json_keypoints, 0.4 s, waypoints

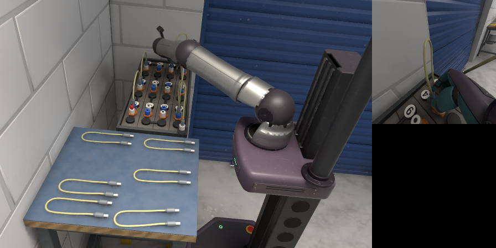R 412 -710 69, 26 -60 -76, -91 -41 1, 7, tips 15 32 124, 15 63 126, 6 44 70, -10 41 62, -22 39 56. Base. Camera 331 764 792, -1 -79 -61, -99 -5 9
{"arm": {"points": [380.5, -638.1, 159.7, 424.2, -704.4, 68.8, 399.8, -715.3, 69.0], "thumb": [15.3, 31.7, 124.4], "index": [15.4, 63.2, 125.5], "middle": [6.1, 43.6, 70.0], "ring": [-10.2, 41.2, 62.3], "little": [-21.9, 39.5, 55.9]}, "base": [0.0, 0.0, 0.000]}

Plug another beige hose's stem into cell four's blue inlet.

{"arm": {"points": [379.8, -640.1, 169.5, 425.0, -705.2, 78.2, 398.4, -717.3, 78.2], "thumb": [14.9, 29.5, 124.3], "index": [14.9, 64.3, 125.9], "middle": [6.1, 43.7, 72.1], "ring": [-10.2, 41.0, 64.4], "little": [-21.0, 39.6, 58.2]}}
